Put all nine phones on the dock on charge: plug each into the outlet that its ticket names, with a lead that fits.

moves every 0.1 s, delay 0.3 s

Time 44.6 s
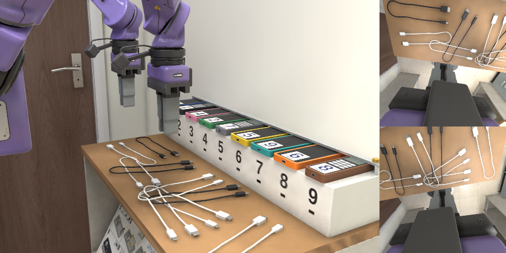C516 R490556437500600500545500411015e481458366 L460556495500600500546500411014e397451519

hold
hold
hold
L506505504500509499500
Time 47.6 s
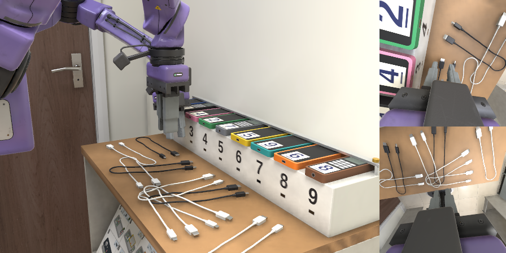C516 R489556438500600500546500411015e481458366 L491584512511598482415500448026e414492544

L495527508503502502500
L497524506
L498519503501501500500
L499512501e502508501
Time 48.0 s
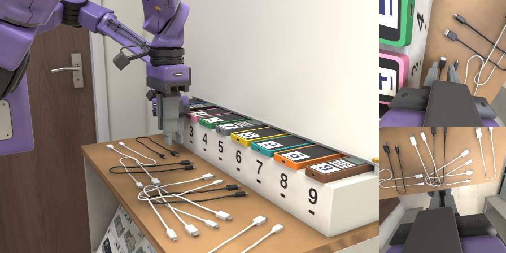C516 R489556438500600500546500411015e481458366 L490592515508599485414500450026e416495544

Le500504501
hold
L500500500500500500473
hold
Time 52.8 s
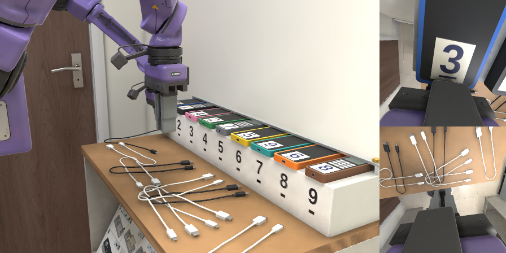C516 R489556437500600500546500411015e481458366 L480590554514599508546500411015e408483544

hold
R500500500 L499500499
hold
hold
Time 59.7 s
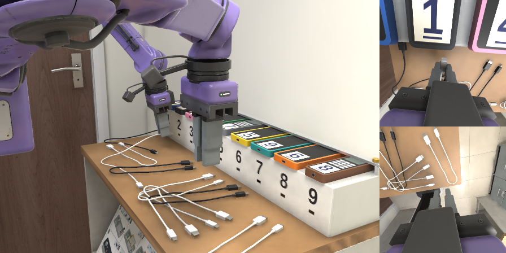C516 R507557396500600500546500411015e475492319 L483588531515599507541500409015e415475535

L506501503
hold
hold
hold
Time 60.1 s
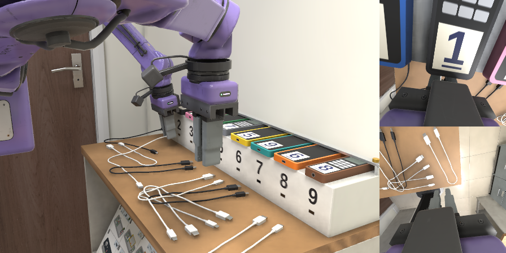C516 R507557396500600500546500411015e475492319 L487590535515599508546501411015e418478535

hold
hold
L499500500
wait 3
L502500501
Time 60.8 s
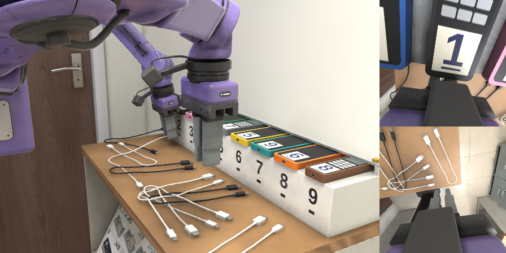C516 R507557396500600500546500411015e475492319 L486590535515599508546501411015e417478535

L504500502499500499500
L506500503
L507500504
L509500504
L510500505
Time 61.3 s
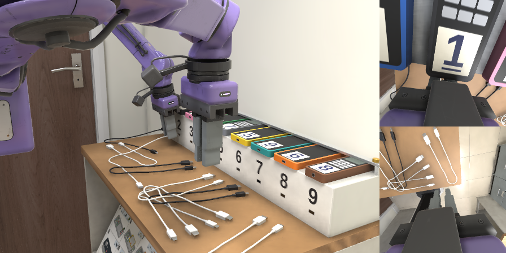C516 R507557396500600500546500411015e475492319 L487590535515599508546500411015e417479535

L512500506
L512500506e503506502
L510500505e502505502
L508500504
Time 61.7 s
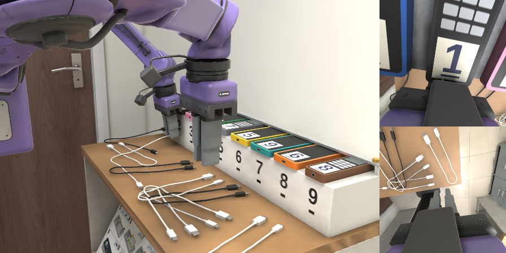C516 R507557396500600500546500411015e475492319 L489590536515599507546499411015e418481536

L503500502501500498500
L499500500
L498500500
hold
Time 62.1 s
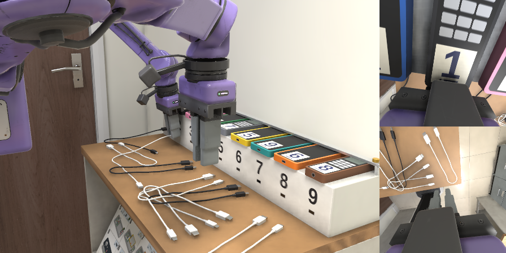C516 R506557396500600500546500411015e475492319 L489590536514599507546499411015e418482536

hold
L498500500
hold
hold
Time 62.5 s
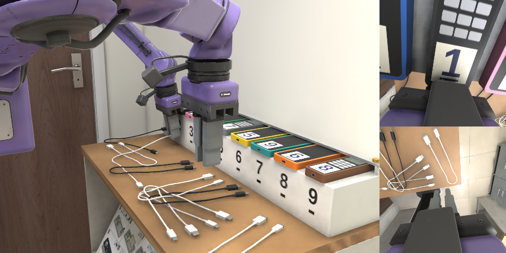C516 R507558396500600500545500411015e475492319 L489590536516599508546500411015e418480536

L498500500500500501514
L498500500500500501512
hold
hold
L497493498500499500500
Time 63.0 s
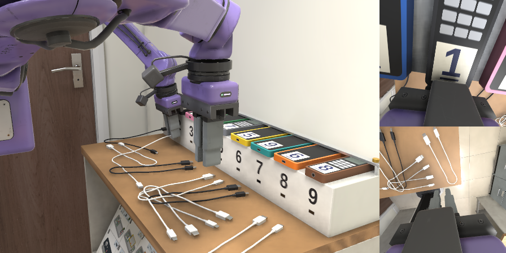C516 R507557396500600500546500411015e475492319 L489590536515599508546500411027e418480536

L492481496500498500500
L483475495500491500500
L474480496500480500500e485472490
L467490497500471500500
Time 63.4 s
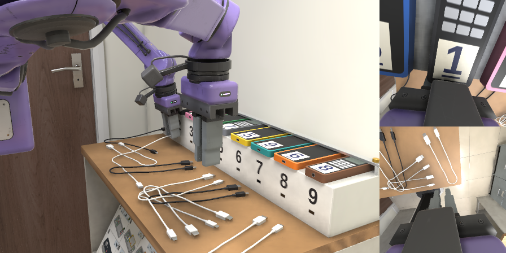C516 R507558396500600500546500411015e475492319 L488588536515599508547500412027e417478536

L465497498500465500500
L465500499499463501500
L464501499499463501500
L464501499499463501500e500481477
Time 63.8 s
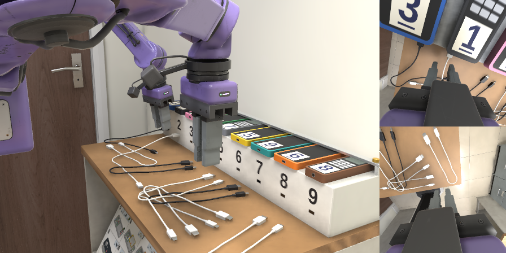C516 R507557396500600500546500411015e475492319 L477583534512598512573499432027e413469531

L463501499500463501500e500482477
L464501499500463500500
L464501498500463500500
L464502498500463501500
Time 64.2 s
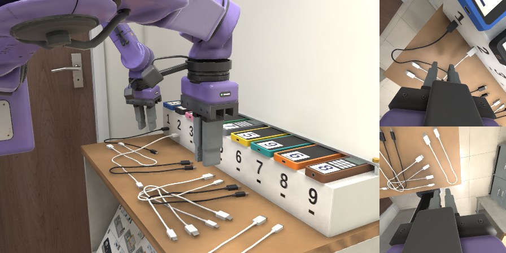C516 R507557396500600500546500411015e475492319 L466583534506599515594499465027e413462522

L464501498499463501500
L464501498499464501500
L464501498499464500500e497492487
L467501498500466500500e497494489
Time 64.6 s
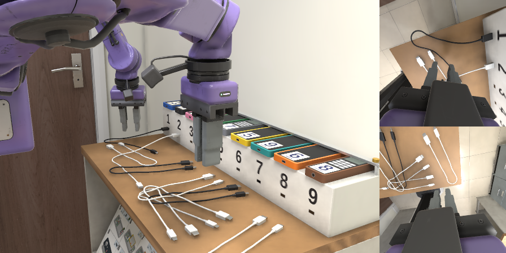C516 R507557396500600500546500411015e475492319 L454584533499599516600499508027e414457514

L471501498500470501500
L479501498500478501500
hold
hold
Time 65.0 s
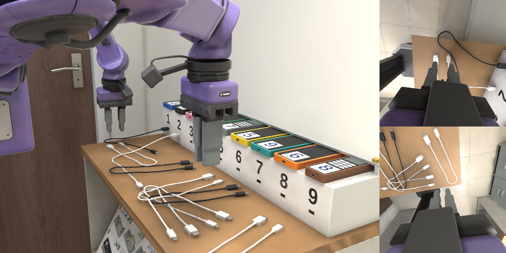C516 R507557396500600500546500411015e475492319 L443584532493599514588499547027e412454510

hold
hold
L501510497500499500500
L503520493500497500500
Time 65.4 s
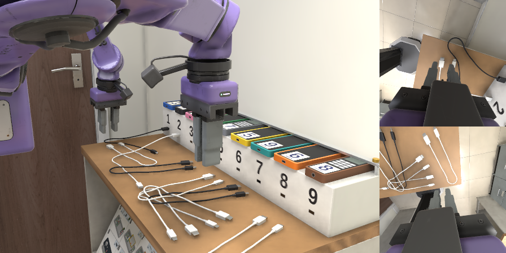C516 R507557396500600500546500411015e475492319 L440584532491599513583500556027e412454510

L504527492500497500500
L505527493500497500500
L503523495
L501518497
L500511499
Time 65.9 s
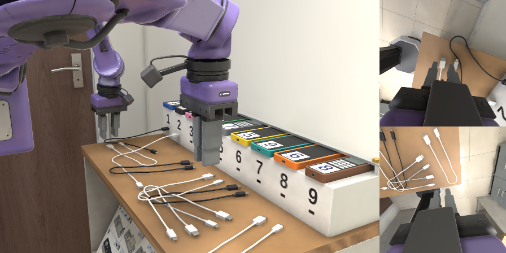C516 R507557396500600500546500411015e475492319 L441591530491599513581500558027e420459509

hold
hold
L500501500500500500473
hold
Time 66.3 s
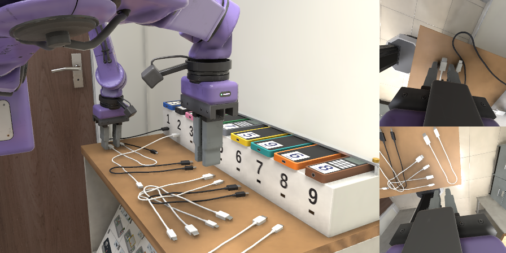C516 R507557396500600500546500411015e475492319 L441597529491599512581500559027e424463508

hold
L499500500
hold
hold
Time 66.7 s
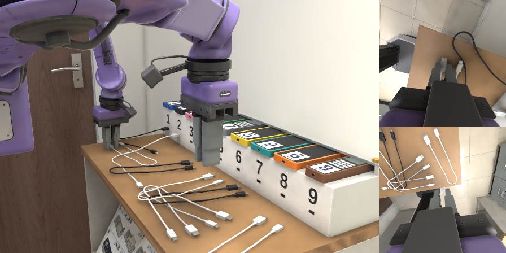C516 R507557396500600500546500411015e475492319 L441597529491599513581500559015e424463508

L502485500500502500500
L505471499500505500500e477480500
L515467496500515500500e475479499
L524474493500525500500e483487501
L533486491500533500500e494496502
L538493490501536500500e501503505
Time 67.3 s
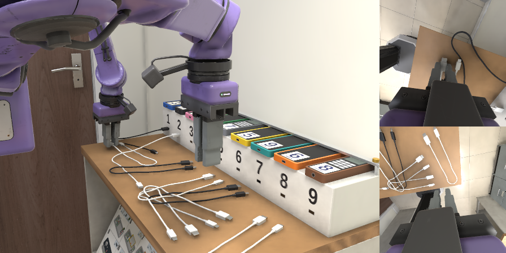C516 R507557396500600500546500411015e475492319 L442591529491599513583500556015e419458508

L539498489501538500500e505507507
L539499489500538499500e506508509
L539499489500538499500e506510512
L539500489500538499500
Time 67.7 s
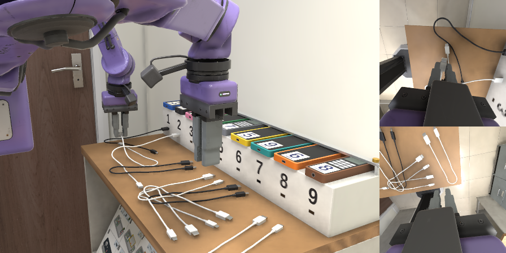C516 R507558396500600500546500411015e475492319 L455586526497599516599500516015e418457509

L539499488500538500500
L539499488500538500500
L539499488500539500500
L539499488500539499500
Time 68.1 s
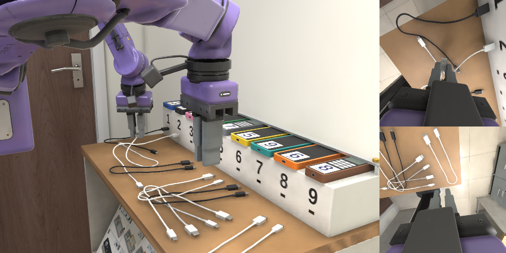C516 R507557396500600500546500411015e475492319 L466586522504599516597500477015e420461514

L538499488500538499500e505522522
L538501489500537499500e506524522
L535506492500532499500e509527519
L531512495500525499500e512527514
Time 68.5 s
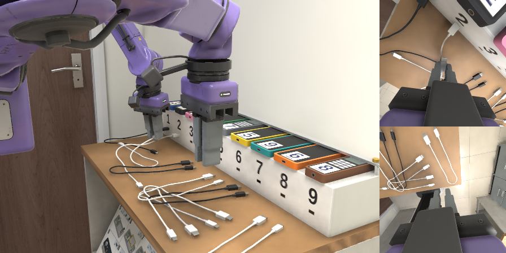C516 R507557396500600500546500411015e475492319 L480586518510599513577500436015e422467520

L526513500500515499500e512524509
L521510504500507499500e510519505
L513505505e505512503
hold
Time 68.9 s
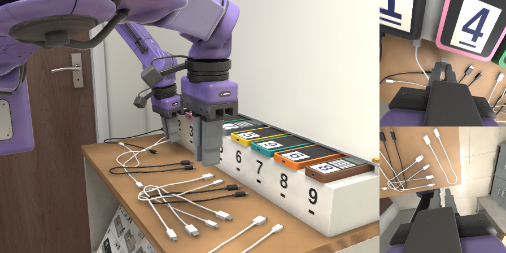C516 R507557396500600500546500411015e475492319 L491588516514599508549500413015e425476526

hold
hold
hold
L501500500
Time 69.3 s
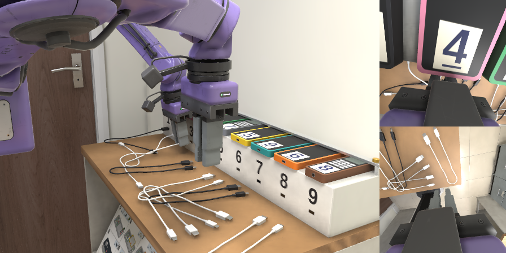C516 R507557396500600500546500411015e475492319 L496590517515599508546500411015e427479526

L503500501
L505500502
L507500503
L509500504
L510500505
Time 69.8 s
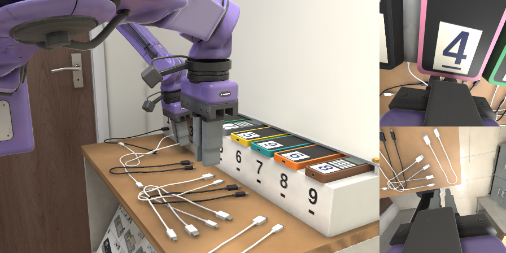C516 R507557396500600500546500411015e475492319 L496590517515599508546500411015e427480526

L511500506
L512500506
L510500505501500499500
L507500504
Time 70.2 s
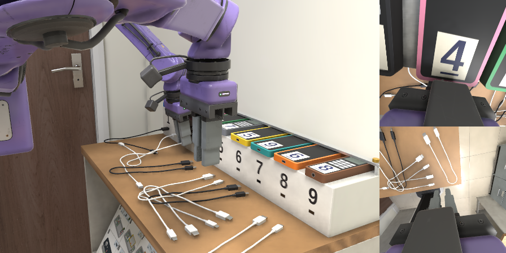C516 R507557396500600500546500411015e475492319 L498590518514599507546500411015e428482527

L503501502
L498501500
L497501499
hold
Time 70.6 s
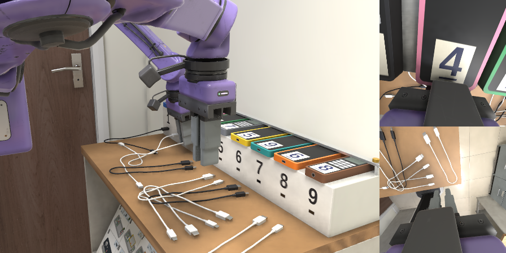C516 R506557396500600500546500411015e475492319 L499590519514599507546500411015e428482526

hold
hold
L499499500500500500500
hold
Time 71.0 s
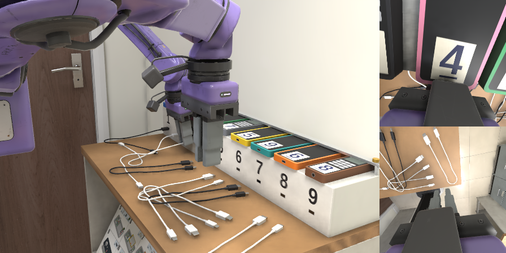C516 R507558396500600500545500411015e475492319 L499590519516598508546500411015e428480526

hold
hold
L499500500500500500514
L499500500500500500512
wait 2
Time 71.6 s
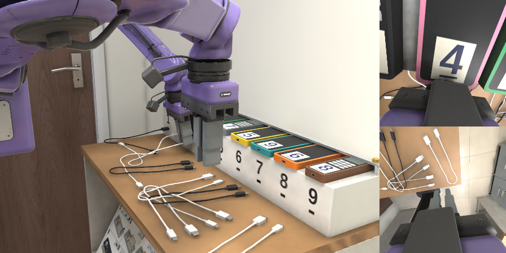C516 R507557396500600500546500411015e475492319 L499590519516598508546500411028e428480526

L500499500
L495490498500502501500
L488478495500504501500
L483476495500513502500
L480483496500523504497
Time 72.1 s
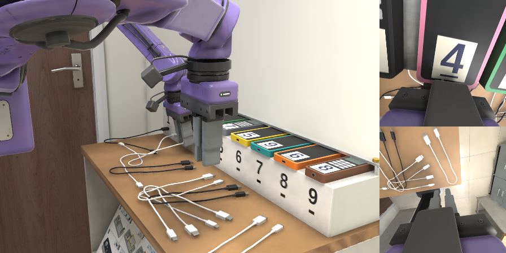C516 R507557396500600500546500411015e475492319 L498590519516598508546500411027e427480526

L479493498501532505500e481504523
L480500499501536506500
L480503500501537506500
L481503500501538506500
